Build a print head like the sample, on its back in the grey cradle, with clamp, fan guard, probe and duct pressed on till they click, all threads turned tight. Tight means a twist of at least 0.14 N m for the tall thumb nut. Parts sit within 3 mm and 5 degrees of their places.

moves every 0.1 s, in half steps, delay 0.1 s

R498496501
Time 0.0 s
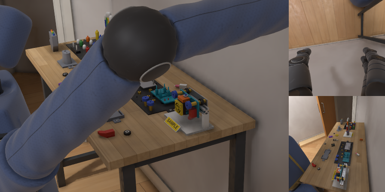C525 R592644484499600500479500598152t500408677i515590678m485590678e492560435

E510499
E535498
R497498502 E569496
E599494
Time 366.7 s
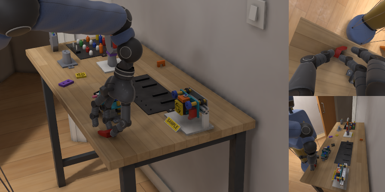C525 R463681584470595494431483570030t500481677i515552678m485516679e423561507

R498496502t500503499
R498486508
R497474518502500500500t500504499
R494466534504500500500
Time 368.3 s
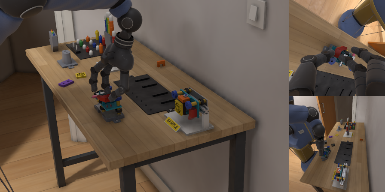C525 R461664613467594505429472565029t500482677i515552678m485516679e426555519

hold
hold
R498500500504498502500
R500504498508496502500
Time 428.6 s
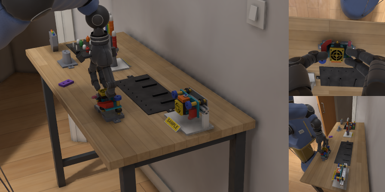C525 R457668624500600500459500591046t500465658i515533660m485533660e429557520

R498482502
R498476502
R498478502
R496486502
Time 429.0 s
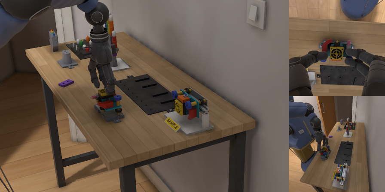C525 R457664624501600500459500591046t500464659i515534660m485534660e428555520

hold
hold
hold
R491486518t500497506i500509512m500509512
R484474535t500487516i500513516m500513516e499480526
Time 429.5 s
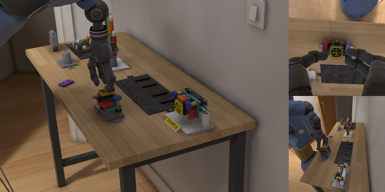C525 R457663624500600500459500591047t500464659i515534661m485534661e428554521

R478466547t500484517m500511513e496470538
R476464551498498500500t500488510i500509507m500509507e490460544
R480474541e486462537
R487490525e489476522
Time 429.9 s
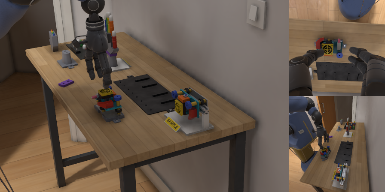C525 R453657633501600500458501591077t500448677i515548676m485549677e426548529

R493500512e496492506
Re502502498
R498500502
hold
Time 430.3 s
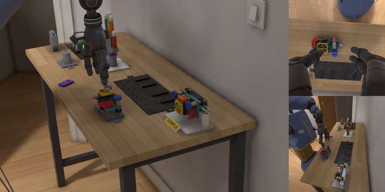C525 R452656636500600499458501591081t500447676i515552678m485552678e425544532

hold
hold
R498506500
R496514500
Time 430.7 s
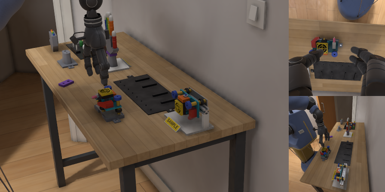C525 R452657636500600500458501591081t500447676i515552678m485552678e425544532

R496516500
R498514502
R498514502
R498516502e508510498
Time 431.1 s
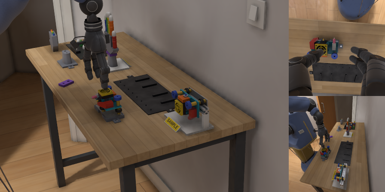C525 R451661636500600500458501591081t500447676i515552678m485552678e427546532

R498518502e508510498
R498522502e512514497
R498530500502500502500t500500501e514520493
R500536500
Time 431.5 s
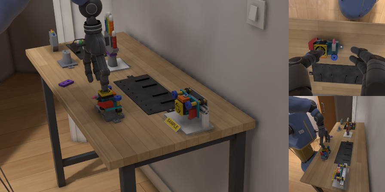C525 R451663636502600498458503591082t500447675i515552678m485552678e428546534

R500538498
R500538496
R498536496t500500503
R496534498
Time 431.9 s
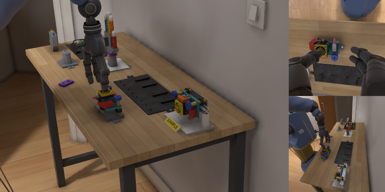C525 R451664636503600493458507591081t500448675i515552678m485552678e428544539

R496534500
R498534500t500500503
R502534498
R504532496t500501503
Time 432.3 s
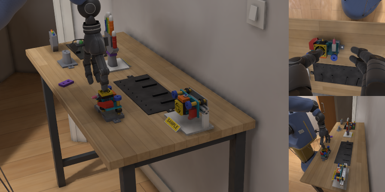C525 R451664637504600492459509591083t500446676i515552678m485552678e428544540

R502522496t500501503
R498510496
R498494496t500500503
R498480498
